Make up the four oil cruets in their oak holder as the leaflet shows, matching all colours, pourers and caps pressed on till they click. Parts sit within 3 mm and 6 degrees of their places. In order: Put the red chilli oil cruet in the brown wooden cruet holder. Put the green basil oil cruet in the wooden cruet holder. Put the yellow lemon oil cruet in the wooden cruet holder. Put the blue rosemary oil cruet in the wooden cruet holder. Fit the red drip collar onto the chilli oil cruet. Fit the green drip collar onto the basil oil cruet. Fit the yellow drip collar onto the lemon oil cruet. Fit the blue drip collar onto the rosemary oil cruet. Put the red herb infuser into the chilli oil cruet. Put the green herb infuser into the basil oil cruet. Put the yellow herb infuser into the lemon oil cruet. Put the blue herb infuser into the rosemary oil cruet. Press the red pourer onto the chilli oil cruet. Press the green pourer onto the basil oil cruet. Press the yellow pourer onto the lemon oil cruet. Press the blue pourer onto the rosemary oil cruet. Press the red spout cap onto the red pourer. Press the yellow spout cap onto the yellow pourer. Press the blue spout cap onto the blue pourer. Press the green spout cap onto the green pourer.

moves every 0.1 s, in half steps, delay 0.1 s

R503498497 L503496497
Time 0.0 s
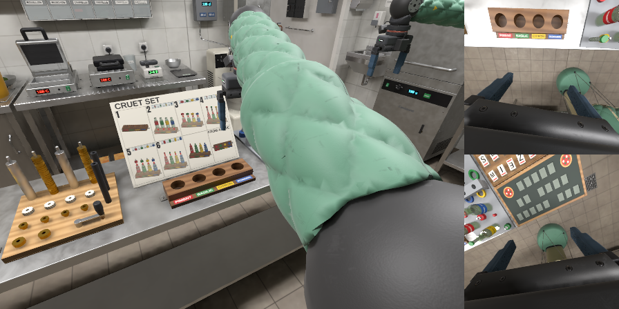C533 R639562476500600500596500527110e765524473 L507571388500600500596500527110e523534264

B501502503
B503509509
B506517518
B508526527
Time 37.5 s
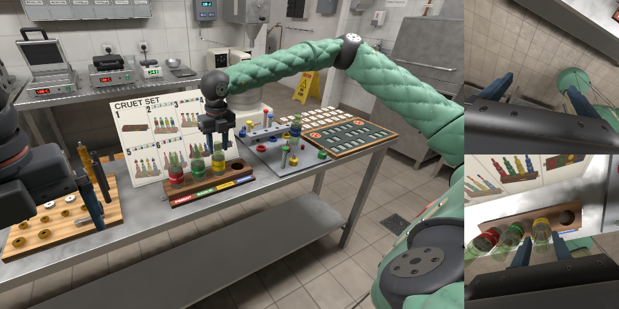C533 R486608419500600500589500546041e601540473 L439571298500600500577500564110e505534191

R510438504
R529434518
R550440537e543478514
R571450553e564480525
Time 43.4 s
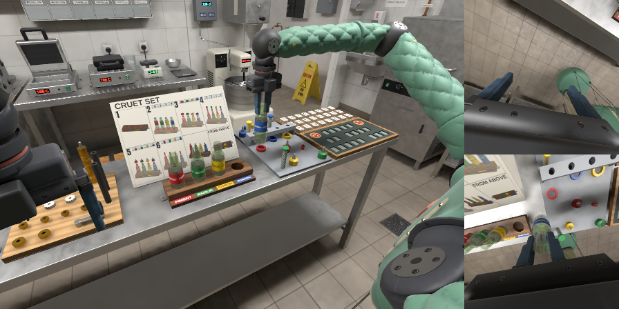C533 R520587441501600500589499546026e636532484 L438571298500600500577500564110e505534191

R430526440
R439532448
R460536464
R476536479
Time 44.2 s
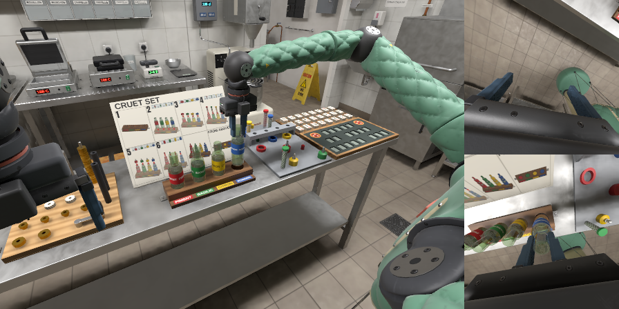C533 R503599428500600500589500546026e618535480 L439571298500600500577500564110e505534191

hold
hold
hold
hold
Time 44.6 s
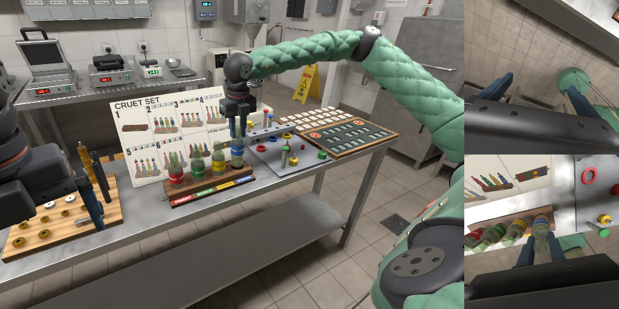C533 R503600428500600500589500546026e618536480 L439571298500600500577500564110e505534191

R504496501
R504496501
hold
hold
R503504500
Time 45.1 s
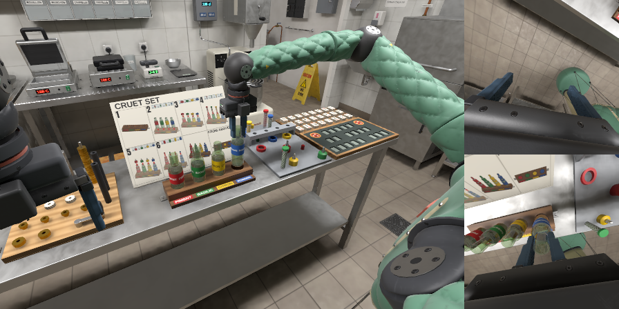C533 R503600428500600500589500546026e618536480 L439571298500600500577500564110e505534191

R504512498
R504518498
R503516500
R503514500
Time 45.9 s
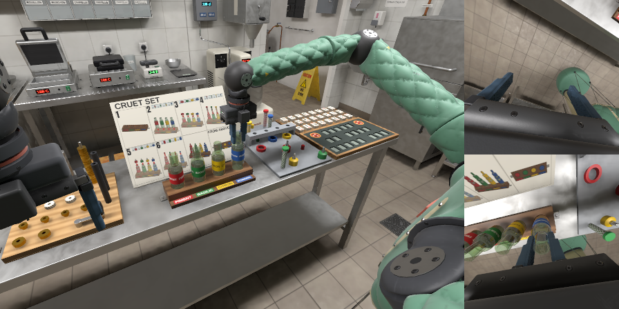C533 R503605428500600500589500546026e618538481 L439571298500600500577500564110e505534191

hold
hold
hold
R501496499
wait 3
R504510498
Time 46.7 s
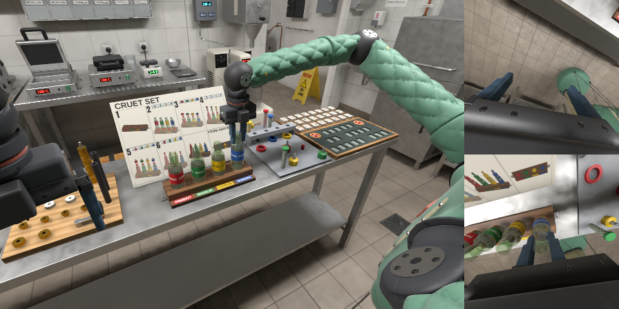C533 R503605428500600500589500546026e617538481 L439571298500600500577500564110e505534191

R504522498
R503522500
R503514500500500500515
R503506500
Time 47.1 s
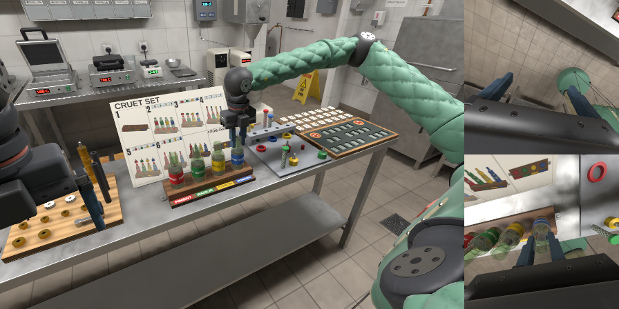C533 R503610428500600500589500546026e617541482 L439571298500600500577500564110e505534191

hold
hold
hold
hold
R503484500e493494493
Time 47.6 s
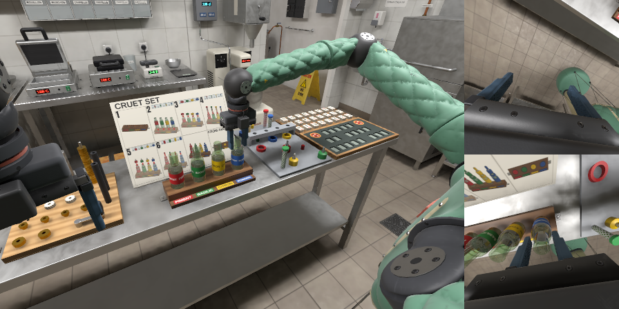C533 R503610428500600500589500546041e617541482 L439571298500600500577500564110e505534191

R504470501e495486490
R506448502
R509432508500500500514
R517436520
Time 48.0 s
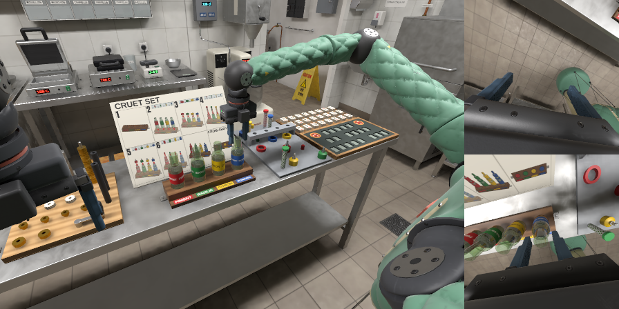C533 R503601428500600500589500546041e619536481 L439571298500600500577500564110e505534191

R528452535
R540482557e542504519
R550508574e553516528
R556530579e556530534
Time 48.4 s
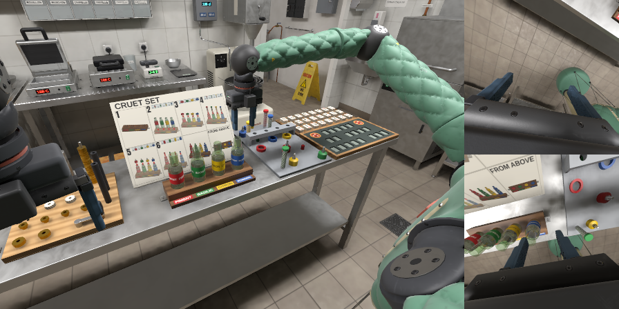C533 R511597439500600500589500546055e629536484 L439571298500600500577500564110e505534191

R554544575e553538534
R551552572e550540531
R548558569e548542530
R545564564e541544526
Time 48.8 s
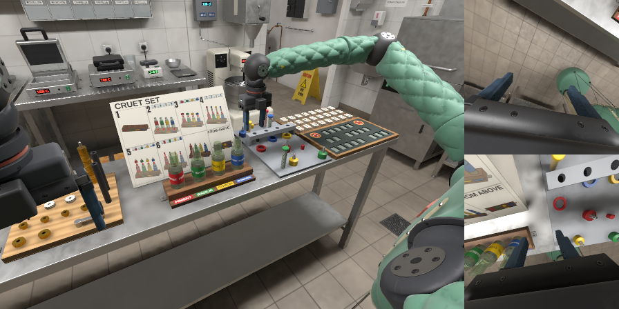C533 R521608455500600500589500546055e642544491 L439571298500600500577500564110e505534191

R542566558e535544523
R537564552e530542521
R531560541e522538517
R520552526e511532512
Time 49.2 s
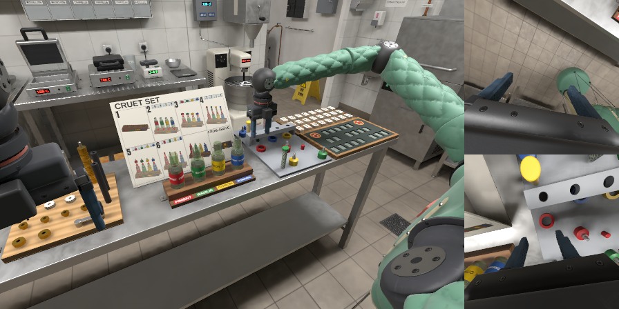C533 R528622466500600500589500546055e650551496 L439571298500600500577500564110e505534191

R512544513e499524507
R506528505
R504518501
R503506500
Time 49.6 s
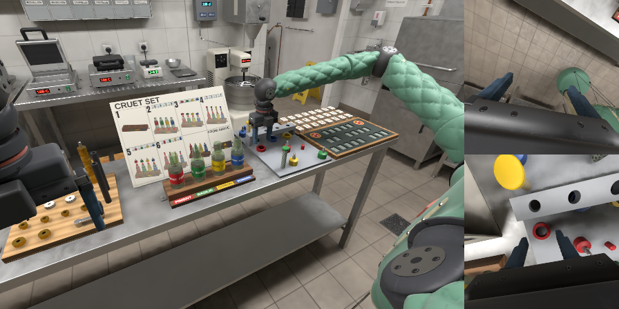C533 R530629468500600500589500546055e651555497 L439571298500600500577500564110e505534191

hold
hold
hold
R501512499
R501528499
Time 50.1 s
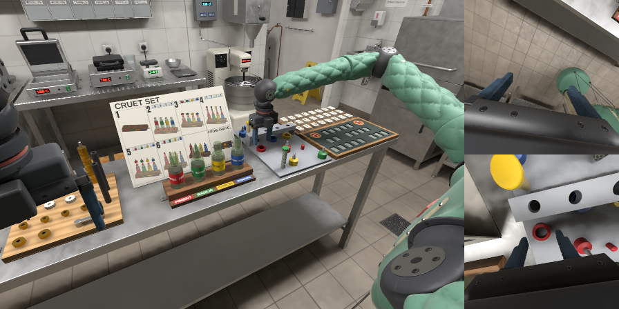C533 R529630468500600500589500546055e651555497 L439571298500600500577500564110e505534191

R503536500499500501500
R503530500
R503520500
R503510500
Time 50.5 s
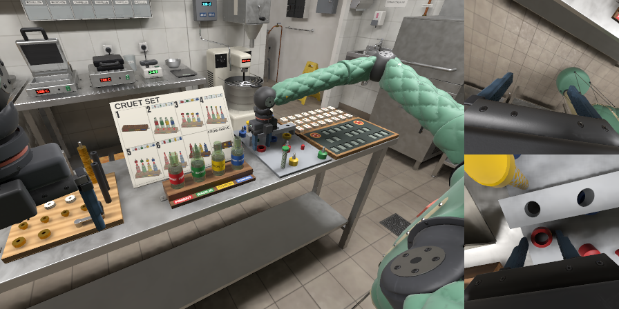C533 R529638468500600500589500546055e651559498 L439571298500600500577500564110e505534191

hold
hold
R503496500500500500460
R503498500500500500460
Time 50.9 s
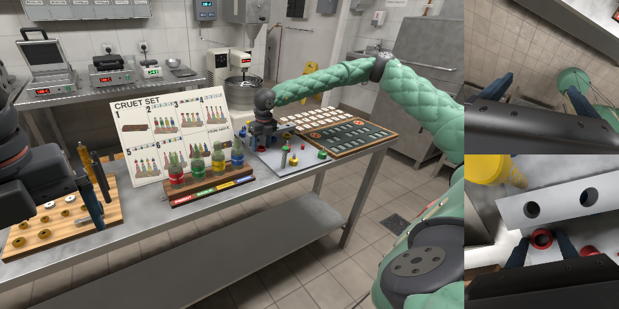C533 R530638468500600500589500546055e651560498 L439571298500600500577500564110e505534191

R501498499500500500460
R501498499500500500460
hold
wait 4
R503484500
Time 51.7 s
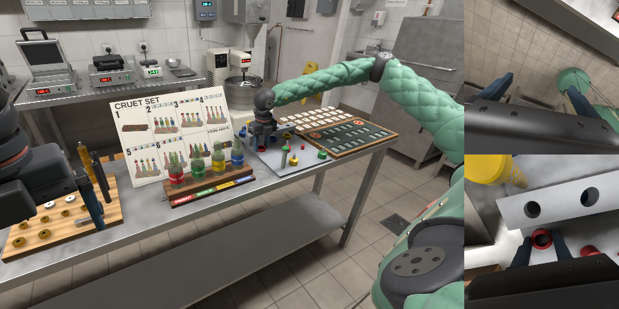C533 R529638468500600500589500546041e650560498 L439571298500600500577500564110e505534191

R498466496501500501500
R486440485e478470489
R473426470504500501500e462460482
R455416457506500502500e443454476
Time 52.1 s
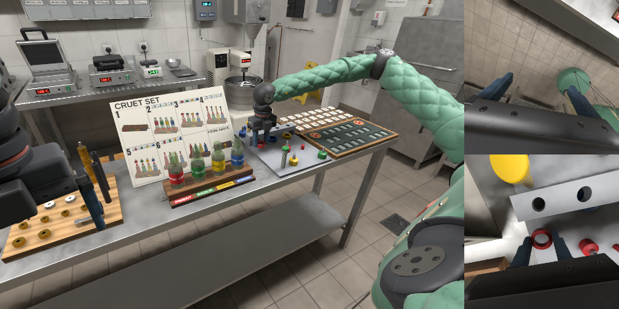C533 R526627465499600501589500546041e648554496 L439571298500600500577500564110e505534191

R445420448506500502500e433458473
R436424443504500504500e426460469
R434434441504500504500e421464465
R433438437507500504500
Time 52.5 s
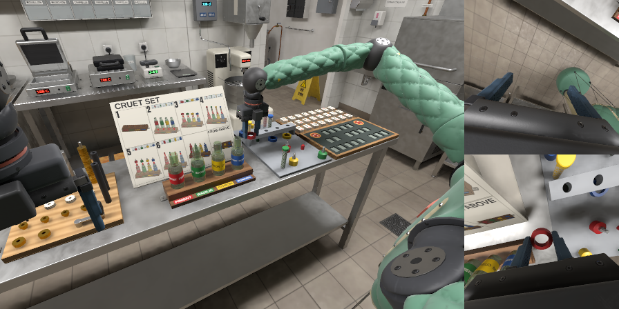C533 R513612453497600505589500546041e634544490 L439571298500600500577500564110e505534191

R430440435507500504500
R430444435507500504500
R428448433506500505500e412470448
R428454433506500505500e413470444
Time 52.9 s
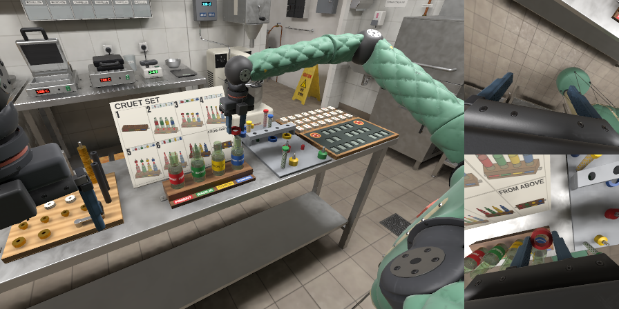C533 R497601439495599510589500546041e618536480 L439571298500600500577500564110e505534191

R424454432509500505500
R424458429509500505500
R422460428509500505500
R422466431506500505500e411486429
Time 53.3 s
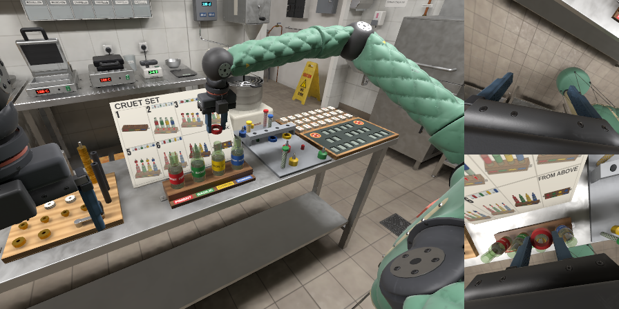C533 R480593425492598516589499545041e601531467 L439571298500600500577500564110e505534191

R422472431506500505500
R422478428509500505500
R422488428509500505500
R430504435506498505500
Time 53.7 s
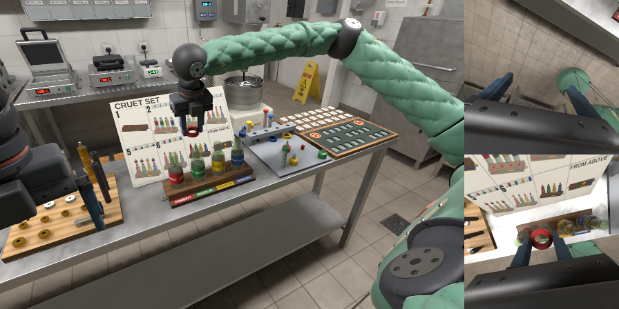C533 R463589410490597521589499545041e584528452 L439571298500600500577500564110e505534191

R440520444506498505500
R462534464504500504500e446522455
R483540483e464522474
R497534495
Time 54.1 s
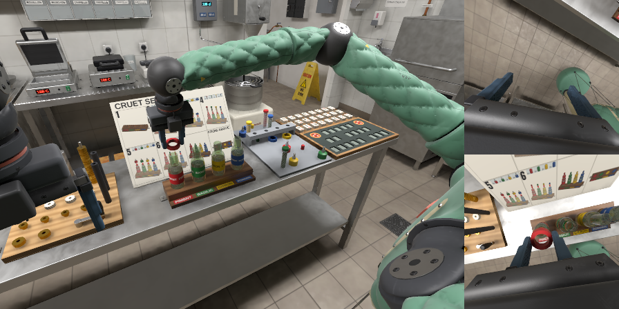C533 R453595401488596524589500546041e575531443 L439571298500600500577500564110e505534192

R501522499
hold
hold
hold
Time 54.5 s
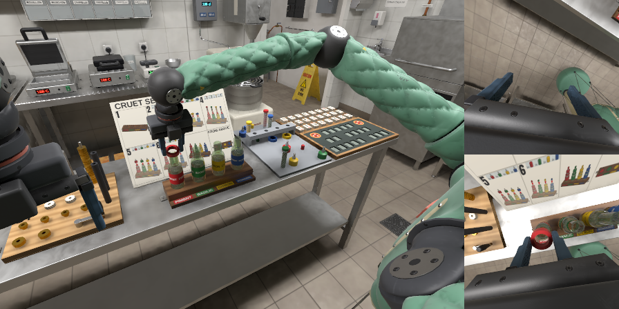C533 R453599401488596524589500546041e574532443 L439571298500600500577500564110e505534191

hold
R504506501
R503512503
R502510507
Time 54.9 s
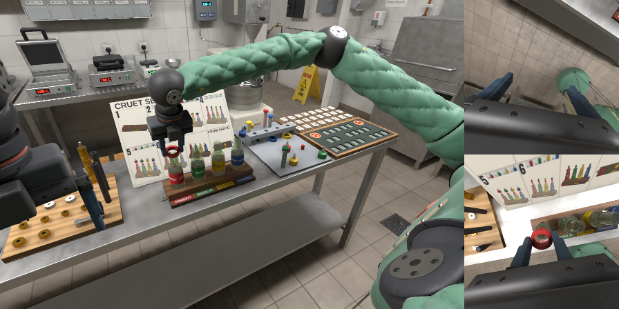C533 R453600401488596524589500546041e574533444 L439571298500600500577500564110e505534191

R499502510499500499500
R499500507487500494500
R501500501474500487500
R504502501466500484500
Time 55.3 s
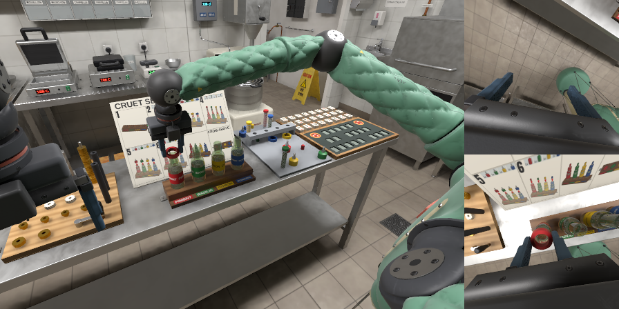C533 R453601402492599515589500546041e573538446 L439571298500600500577500564110e505534191

R504502501468500485500
R504502498480500490500
hold
hold
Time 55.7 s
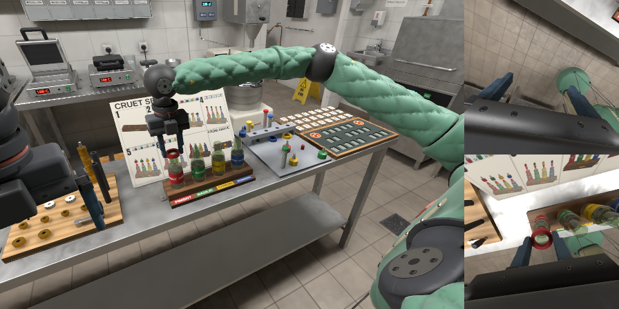C533 R453602402500600499589500546041e572545449 L439571298500600500577500564110e505534191

hold
R503510500
R503524500
R503534500
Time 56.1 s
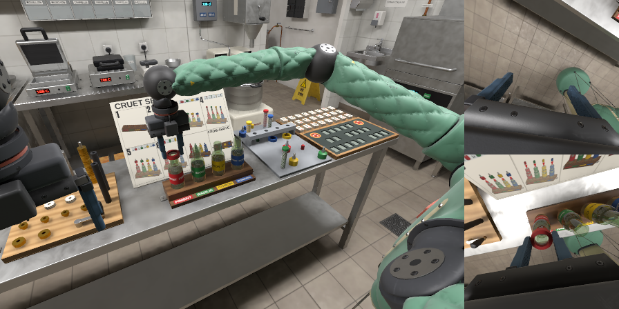C533 R453605402500600499589500546041e571546449 L439571298500600500577500564110e505534191

R503532500
R503522500
R503512500500500500514
hold
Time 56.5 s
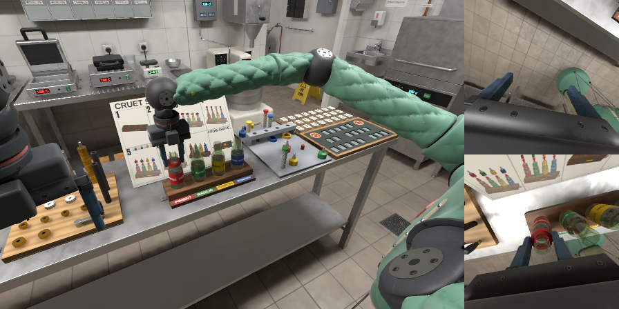C533 R453610402500600500589500546042e571549450 L439571298500600500577500564110e505534191

R504500498
hold
hold
hold
R503482500
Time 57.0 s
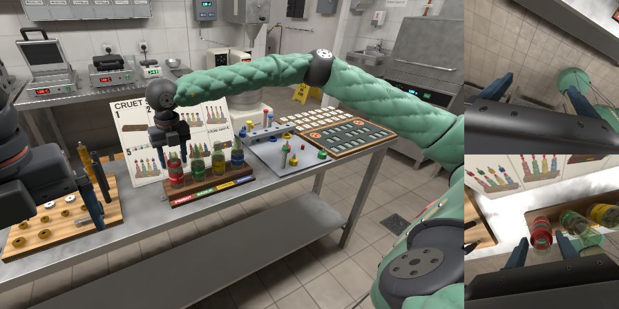C533 R453611402500600499589500546055e571549450 L439571298500600500577500564110e505534191

R504466501
R506446502e495480482
R510434506
R527430524501504501500
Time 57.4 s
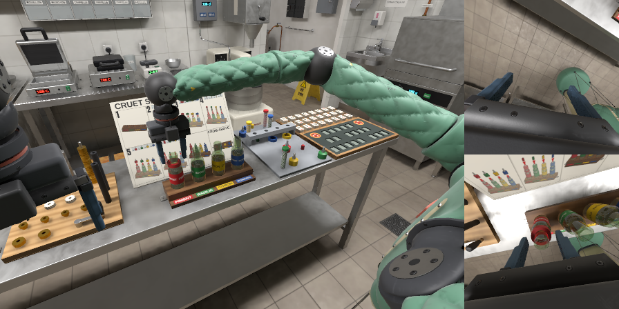C533 R453603402500600500589500546055e572544449 L439571298500600500577500564110e505534191

R547440547500508500500
R565454566500510500500
R575466578500512500500
R578476578500512500500e564490554
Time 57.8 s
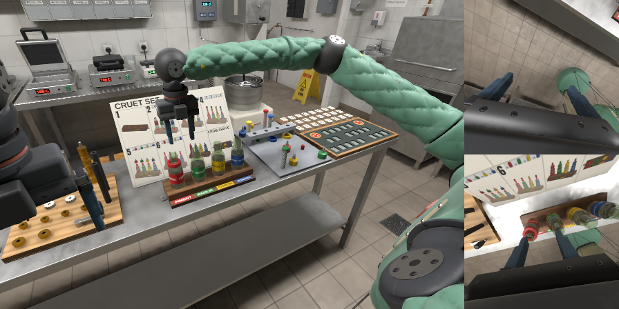C533 R463592413500600500591500541055e585538459 L439571298500600500577500564110e505534191

R580480579500512500500e568490553
R580486579500512500500e570496551
R580492582500514500500e572502551
R581496583499514499500e572504548
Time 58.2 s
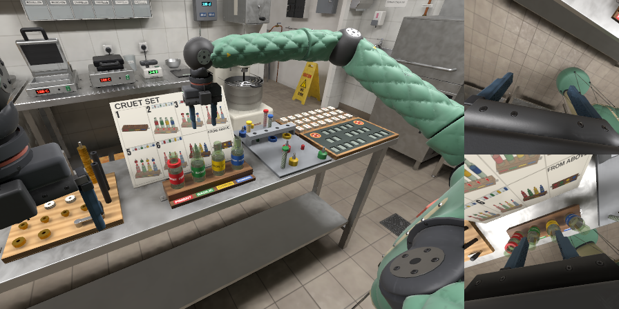C533 R479589430499600500595501532055e603536472 L439571298500600500577500564110e505534191

R581496583499512499500
R580498582500512500500
R581500580500512500500
R578504578501512499500e571510534
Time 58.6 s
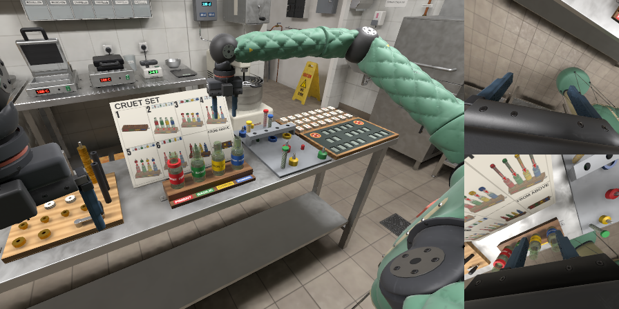C533 R496589447499600500597501523055e621537482 L439571298500600500577500564110e505534191

R578506580501514499500e570508530
R580506582500514500500e573512530
R581508580500512500500e575518530
R580510579500512500500e571520526
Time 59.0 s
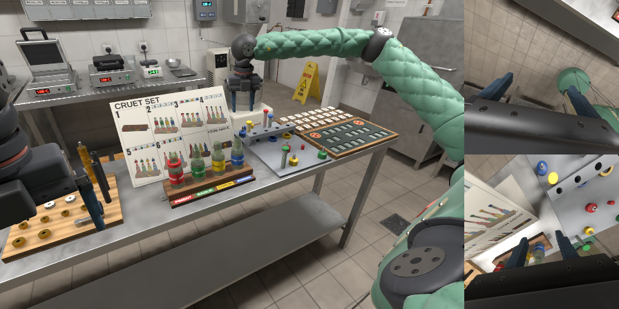C533 R512591465499600500599501514055e640539489 L439571298500600500577500564110e505534191

R578512580500512500500e568520523
R578516580501512499500e569522521
R578516578501512499500e566524519
R581520580500514500500e569526516
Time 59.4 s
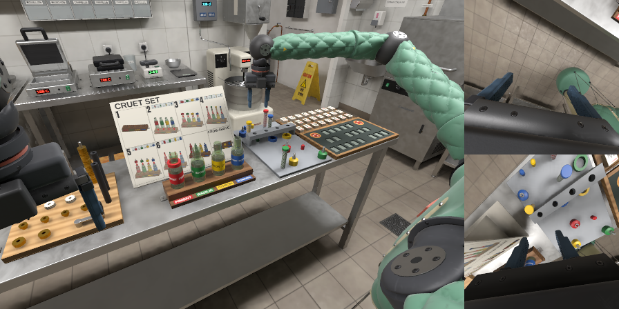C533 R528595481499600500600501505055e657543493 L439571298500600500577500564110e505534191

R581522580500514500500e567528514
R577526579500512500500e562528512
R575530578500512500500e560530511
R575538575500512500500e556534510
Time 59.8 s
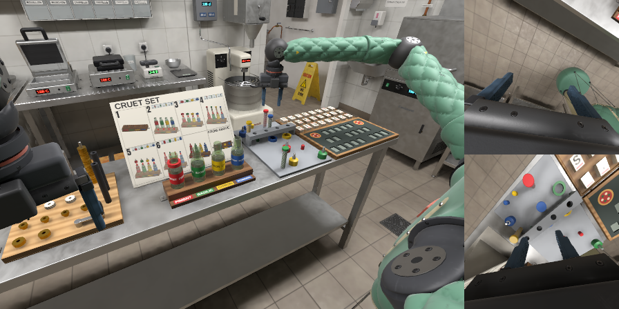C533 R544600498499600500600501495055e673548496 L439571298500600500577500564110e505534191

R571542571500510500500e551534508
R562552563501510499500
R548558548501508499500
R530568529
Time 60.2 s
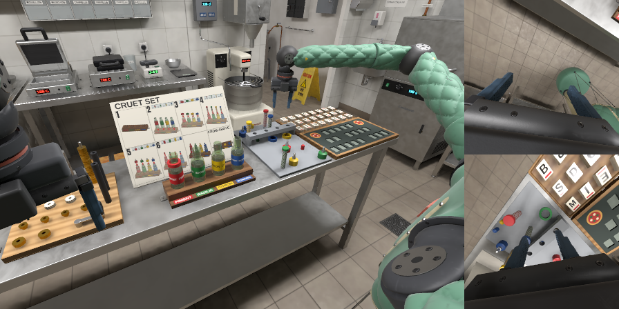C533 R557611512500600500599500488055e684555497 L439571298500600500577500564110e505534191

R513572512500502500500
R504566501e491526508
R503556500e489520506
R503536500e490514505
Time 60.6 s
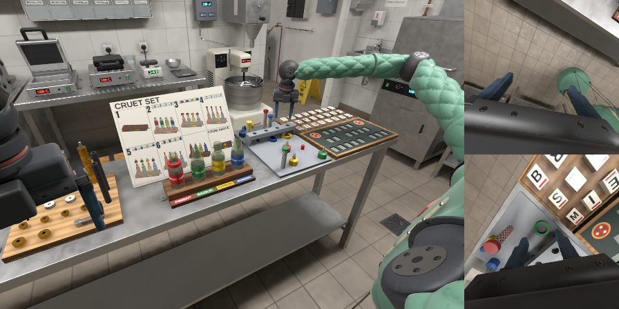C533 R560625515500600500599500486055e685561499 L439571298500600500577500564110e505535191

R504522498
hold
R501502499
hold
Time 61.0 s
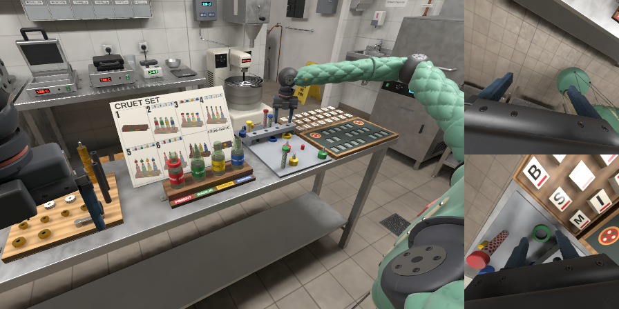C533 R560630515500600500599500486055e685562499 L439571298500600500577500564110e505534191

hold
R503510500
R503524500
R503534500
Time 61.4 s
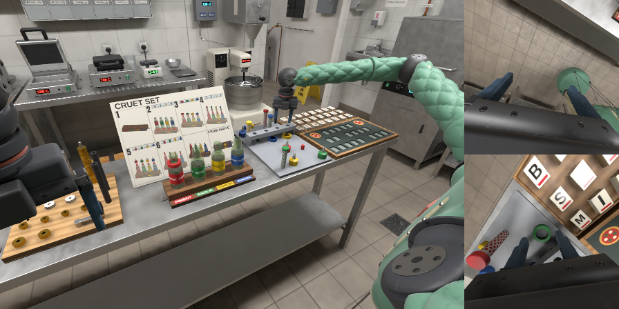C533 R560631515500600500599500486055e685563499 L439571298500600500577500564110e505534191

R503532500
R503522500
R503510500
hold
